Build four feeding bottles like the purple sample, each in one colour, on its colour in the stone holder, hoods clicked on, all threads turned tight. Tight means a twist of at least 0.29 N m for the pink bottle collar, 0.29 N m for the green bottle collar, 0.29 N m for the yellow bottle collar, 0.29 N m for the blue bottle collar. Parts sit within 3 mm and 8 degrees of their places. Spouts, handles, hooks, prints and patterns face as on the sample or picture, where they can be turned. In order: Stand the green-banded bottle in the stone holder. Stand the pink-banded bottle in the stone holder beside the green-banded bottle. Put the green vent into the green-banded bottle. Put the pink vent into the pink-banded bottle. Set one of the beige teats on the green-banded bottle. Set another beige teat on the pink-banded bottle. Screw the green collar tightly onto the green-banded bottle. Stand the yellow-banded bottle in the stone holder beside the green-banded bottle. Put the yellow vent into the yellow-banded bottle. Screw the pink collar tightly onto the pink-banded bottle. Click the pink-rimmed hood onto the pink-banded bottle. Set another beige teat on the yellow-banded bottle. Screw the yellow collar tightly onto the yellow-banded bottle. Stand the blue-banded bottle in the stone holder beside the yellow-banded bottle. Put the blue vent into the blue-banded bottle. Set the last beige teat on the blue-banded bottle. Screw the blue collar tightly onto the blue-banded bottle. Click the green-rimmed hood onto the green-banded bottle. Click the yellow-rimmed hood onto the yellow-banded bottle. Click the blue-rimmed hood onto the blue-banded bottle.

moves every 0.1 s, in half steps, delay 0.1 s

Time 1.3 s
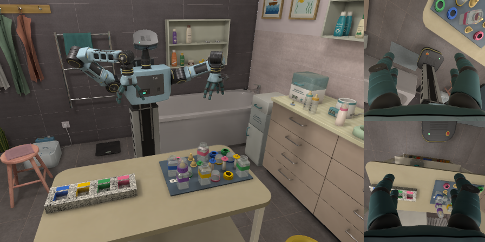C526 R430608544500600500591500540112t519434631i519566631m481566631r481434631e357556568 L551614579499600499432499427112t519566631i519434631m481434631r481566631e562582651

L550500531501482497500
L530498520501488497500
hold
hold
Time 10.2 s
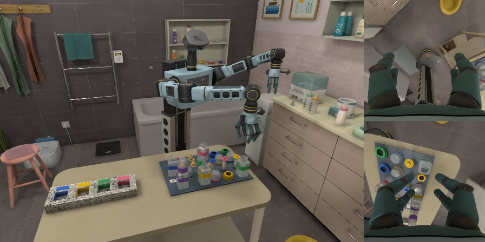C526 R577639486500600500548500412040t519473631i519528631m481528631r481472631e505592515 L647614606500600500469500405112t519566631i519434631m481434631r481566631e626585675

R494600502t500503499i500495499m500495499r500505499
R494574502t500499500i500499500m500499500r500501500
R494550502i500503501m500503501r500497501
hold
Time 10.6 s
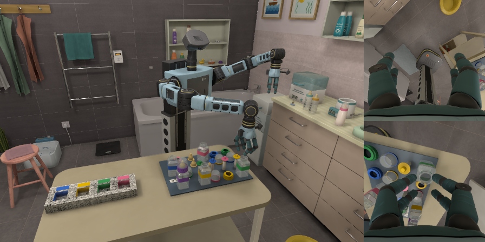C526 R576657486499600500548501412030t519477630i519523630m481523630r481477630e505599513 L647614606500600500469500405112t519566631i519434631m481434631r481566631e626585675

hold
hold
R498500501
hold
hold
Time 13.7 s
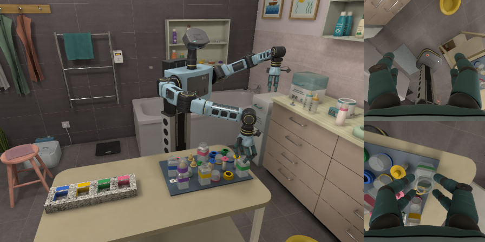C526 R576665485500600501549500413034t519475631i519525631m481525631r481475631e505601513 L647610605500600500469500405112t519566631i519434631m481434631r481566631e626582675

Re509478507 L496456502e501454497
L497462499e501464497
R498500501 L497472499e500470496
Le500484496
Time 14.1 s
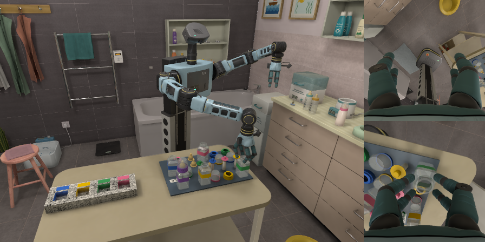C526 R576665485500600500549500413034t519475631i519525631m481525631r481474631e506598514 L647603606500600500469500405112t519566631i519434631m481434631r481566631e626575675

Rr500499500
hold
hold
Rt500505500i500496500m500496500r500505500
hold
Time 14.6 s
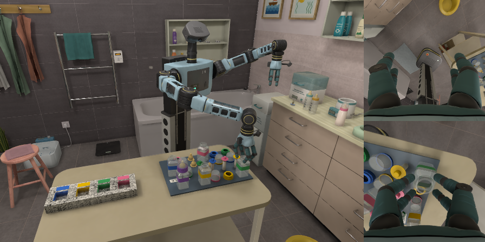C526 R576665485500600501549500413035t519475631i519525631m481525631r481474631e506597514 L647602606500600500469500405112t519566631i519434631m481434631r481566631e626573675

Rt500505500i500496500m500496500
R497500499t500505500i500496500m500501500r500505500
Rt500505500i500496500m500501500r500505500
Rt500505500i500496500r500505500
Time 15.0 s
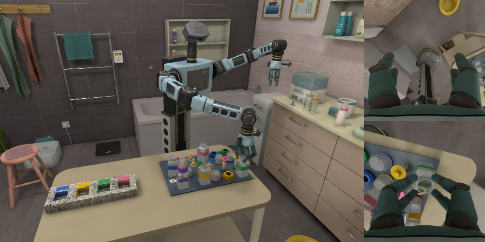C526 R576665485500600500549500413024t519481631i519521631m481523631r481478631e506597514 L647602606500600500469500405112t519566631i519434631m481434631r481566631e626573675

Rt500499500i500501500r500504500
Rt500499500i500501500r500504500
Rr500505500
hold
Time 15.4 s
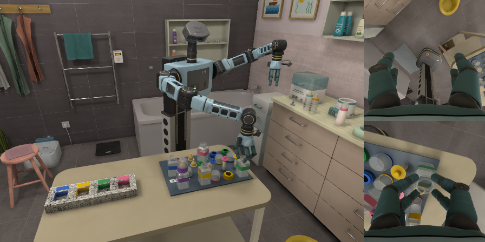C526 R576665485500600501549500413023t519482631i519521631m481523631r481484631e506597514 L647602606500600500469500405112t519566631i519434631m481434631r481566631e626573675

Rt500503499i500495499m500496499r500503499
Rt500506498i500490497m500491498r500507497
Rt500509497i500486495m500487496r500511495
Ri500487496
R498496501t500506498r500510496
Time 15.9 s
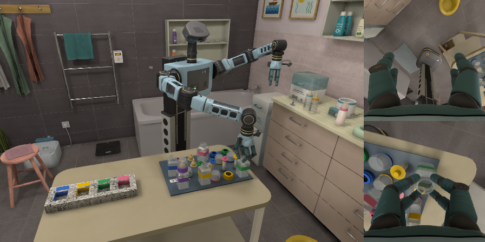C526 R576665485500600500549500413018t519485630i519519630m481518630r481486630e506597514 L647602606500600500469500405112t519566631i519434631m481434631r481566631e626573675

R496488502m500493498
R496476502
R496458500
R494438500
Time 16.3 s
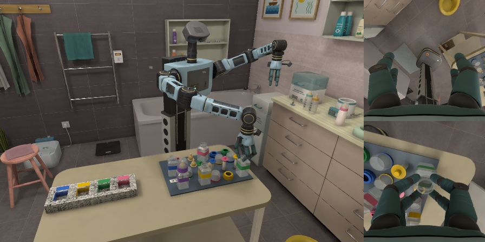C526 R576663485501600500549500413018t519485630i519519630m481517630r481487630e505596514 L647602605500600500469500405112t519566631i519434631m481434631r481566631e626573675

R488412498500502500500
R480388498500504500500
R464366496500508500500
R442354492500514500500
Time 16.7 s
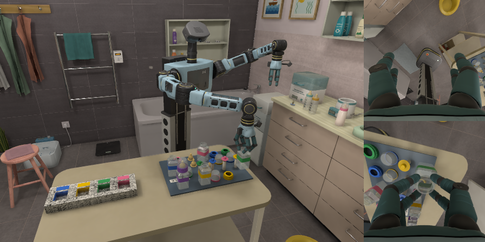C526 R575650485501600500548500412018t519485630i519519630m481517630r481487630e503591512 L647602606500600500469500405112t519566631i519434631m481434631r481566631e626573675

R414358486501522502500
R387376478501530502500
R358410473501538502500
R340442470501542502500
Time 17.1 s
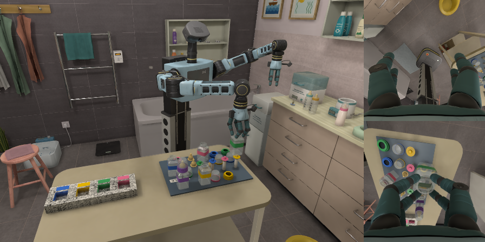C526 R562628483501600500537499407018t519485630i519519630m481517630r481487630e491581509 L647602606500600500469500405112t519566631i519434631m481434631r481566631e626573675

R328470468503546501500e354492494
R324486468503548501500
R321494467503548501500
R321496467501548502500
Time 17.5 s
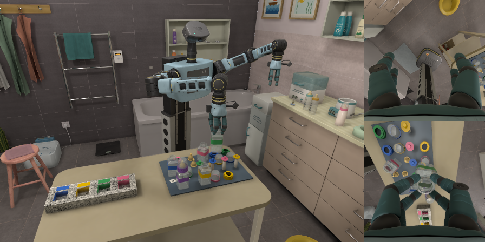C526 R536623477501600500513499401018t519485630i519519630m481517630r481487630e468579508 L647601605500600500469500405112t519566631i519434631m481434631r481566631e626573675

R321498467501548502500
R322496469501548502500
R322498469501550502500
R320498469501550502500
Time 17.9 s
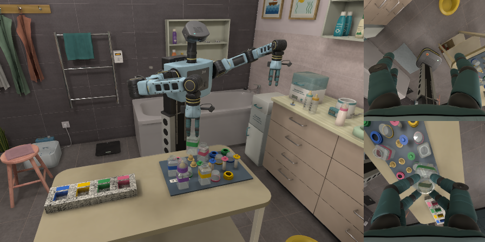C526 R508622472501600500488500401018t519485630i519519630m481517630r481487630e447583513 L647601605500600500469500405112t519566631i519434631m481434631r481566631e626573675

R321498467501548502500
R321496467501548502500
R321496467501548502500
R322496469501548502500
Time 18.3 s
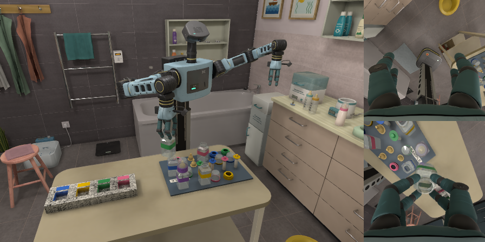C526 R481622467501600500462500407018t519485630i519519630m481517630r481487630e432587521 L647601605500600500469500405112t519566631i519434631m481434631r481566631e626573675

R322496469499548503500
R320498469499548503500
R320498469499548503500
R322502469501548502500
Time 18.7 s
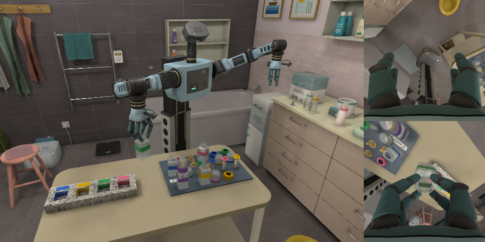C526 R453621461501600500440501420018t519485630i519519630m481517630r481487630e424590528 L647601605500600500469500405112t519566631i519434631m481434631r481566631e626573674

R325512470501548502500
R331532469499546503500
R346566474500542504500
R367596478500536504500
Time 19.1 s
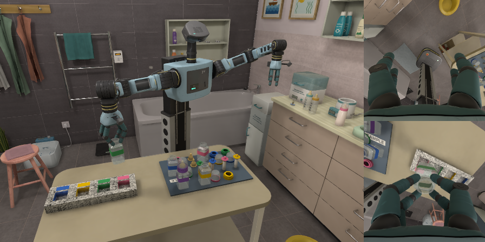C526 R426624456502600500422501438018t519485630i519519630m481517630r481487630e423590530 L647601605500600500469500405112t519566631i519434631m481434631r481566631e626573674

R401620485500528504500
R429628491497518503500
R455620497497512503500
R474602500
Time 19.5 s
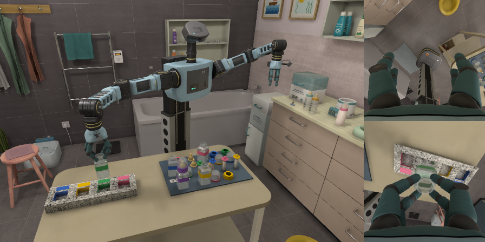C526 R411642453501600501413501450018t519485630i519519630m481517630r481487630e424591529 L646601605500600500469500405112t519566631i519434631m481434631r481566631e626573674

R486576502 L500500504
R493552503
hold
R499512503
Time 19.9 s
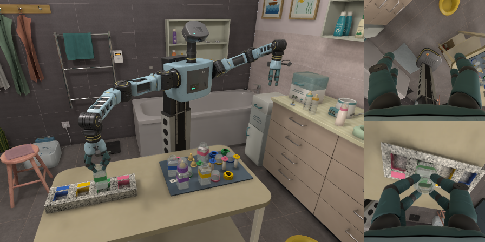C526 R409655453500600500412500452018t519485630i519519630m481517630r481487630e424592528 L646601605500600500469500405112t519566631i519434631m481434631r481566631e626573674

hold
Ri500487495r500509497
R499498503
hold
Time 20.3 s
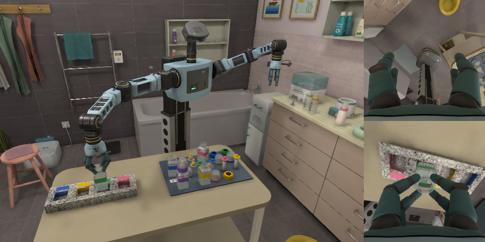C526 R409656453500600500412500452017t519485630i519519630m481517630r481486630e424592528 L646601605500600500469500405112t519566631i519434631m481434631r481566631e626573674

R503500503500504500500
R509504505500508500500
R511514506500508500500
R509524505500506500500
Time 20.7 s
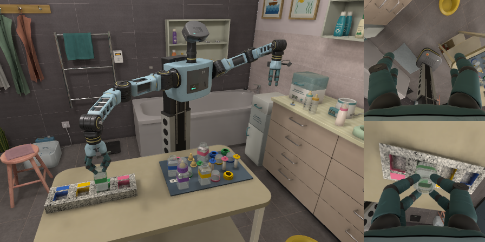C526 R409656453500600500411500454017t519485630i519518630m481517630r481486630e424592528 L646601605500600500469500405112t519566631i519434631m481434631r481566631e626573674

R503534503
R501540502
R499538503
R501530502
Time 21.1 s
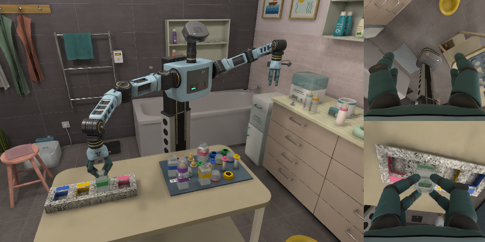C526 R410662453500600500410500455017t519485630i519518630m481517630r481486630e425593528 L646601605500600500469500405112t519566631i519434631m481434631r481566631e626573674

R499518503
hold
hold
hold
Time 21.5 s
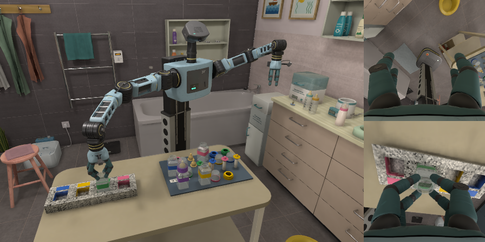C526 R410664454500600500410500456017t519485630i519518630m481517630r481487630e426593527 L647601606500600500469500405112t519566631i519434631m481434631r481566631e626573674

Ri501488496r501508497
hold
Rt500504499i500492498m500495499r500505499
R501504502t500501500i500498500m500499500r500501500
R501502502t500498500i500502500m500502500r500498500
R501500502t500496500i500504500m500503500r500496500
R498494501t500492500i500506500m500506500r500491500
R498486501t500490501i500508501m500508501r500489501
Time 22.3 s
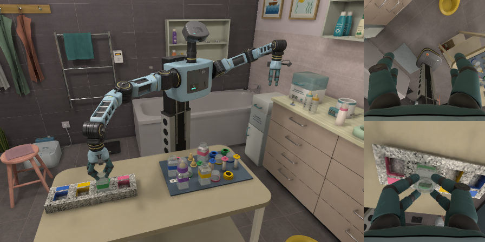C526 R410664454500600500410500455022t519483630i519521630m481520630r481484630e425593527 L647602605500600500469500405112t519566631i519434631m481434631r481566631e626573674

R501474502t500490501i500508501m500508501r500490501
R508462508t500496501i500501501m500502501r500495501
R520454516
R544456527t500501500
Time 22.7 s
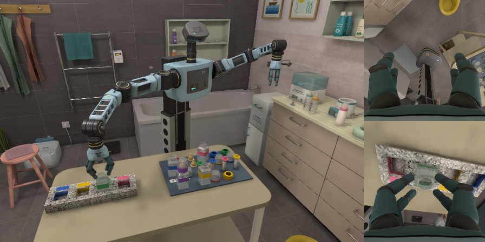C526 R410661454500600500410500456038t519473631i519527631m481526631r481474631e425593528 L646601605500600500469500405112t519566631i519434631m481434631r481566631e626573674

R570462542
R598474557
R616482569e462498553
R632492577e469500545
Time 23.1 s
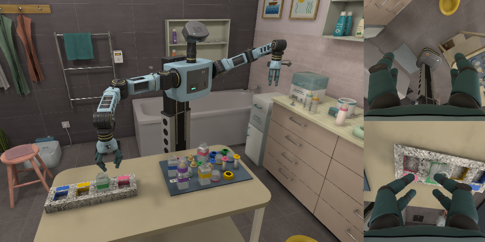C526 R421655460499600499410499456036t519474631i519526631m481525631r481474631e419591535 L646601605500600500469500405112t519566631i519434631m481434631r481566631e626573674

R641496582e476502536
R649500585e486500523
R649504587e491500510
R652504588e500500500
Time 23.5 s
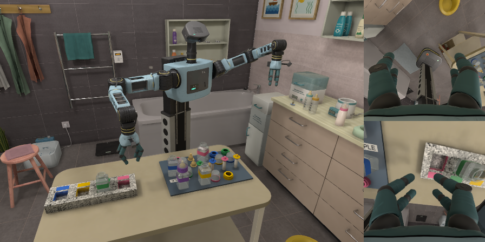C526 R443655472499600499410498456036t519474631i519526631m481525631r481474631e414591542 L647601605500600500469500405112t519566631i519434631m481434631r481566631e626573674

R649506587e507500486
R649504587e515502474
R649504587e525502461
R649504587e536502450
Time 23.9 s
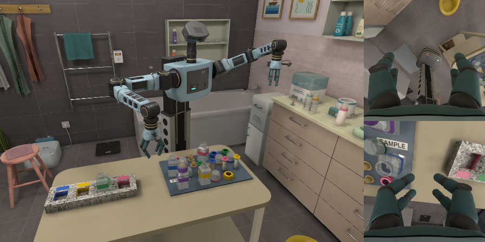C526 R467655484499600499410498456036t519474631i519526631m481525631r481474631e415591541 L647601605500600500469500405112t519566631i519434631m481434631r481566631e626573674

R649504587e546504435
R649506587
R649506587
R650506589
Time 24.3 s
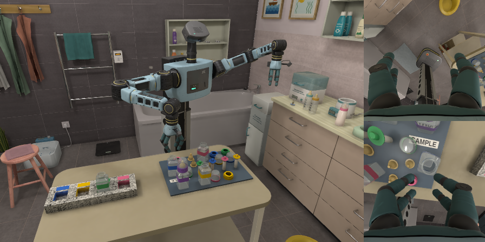C526 R490656497499600499410499456036t519474631i519526631m481525631r481474631e421592532 L647601605500600500469500405112t519566631i519434631m481434631r481566631e626573674

R648506588
R641506582e612502416
R629508576
R610510565
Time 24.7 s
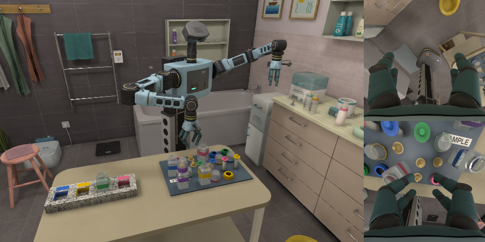C526 R513657510499600499410499456036t519474631i519526631m481525631r481474631e436593518 L647601605500600500469500405112t519566631i519434631m481434631r481566631e626573674

R590512553
R563514541
R541514526
R521510515
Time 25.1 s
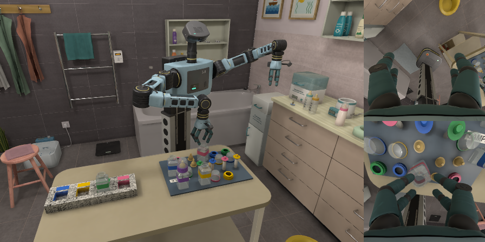C526 R527659518499600499410499456036t519474631i519526631m481525631r481474631e451593510 L647602606500600500469500405112t519566631i519434631m481434631r481566631e626573675

hold
hold
hold
R496512502
R496522500
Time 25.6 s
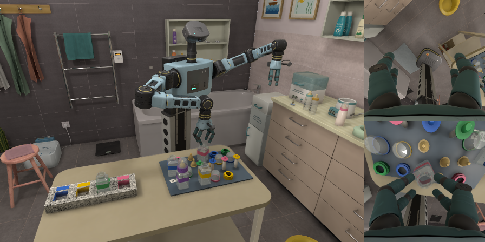C526 R529660519500600500410500455036t519474631i519526631m481525631r481474631e454594509 L647601606500600500469500405112t519566631i519434631m481434631r481566631e626573675

R496528500
R496526500
hold
hold
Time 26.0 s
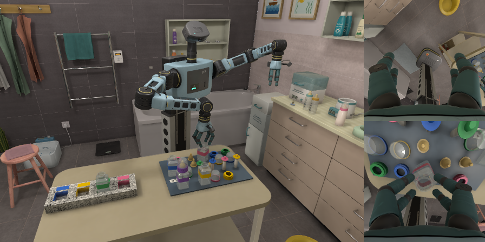C526 R529664519500600500410500456036t519474631i519526631m481525631r481474631e454595509 L647602605500600500469500405112t519566631i519434631m481434631r481566631e626573675

R498502501
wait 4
R501498502
hold
hold
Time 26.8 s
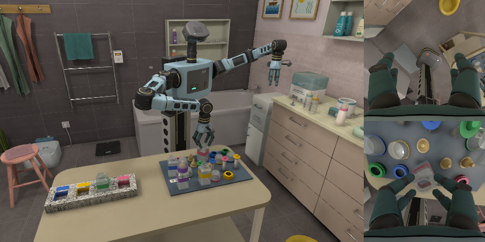C526 R529665519500600500410500456036t519474631i519526631m481525631r481474631e454596509 L647602605500600500469500405112t519566631i519434631m481434631r481566631e626573675

hold
R498500501
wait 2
Rt500505500i500494500m500495500r500505500
hold
Rt500505500i500494500m500495500r500505500
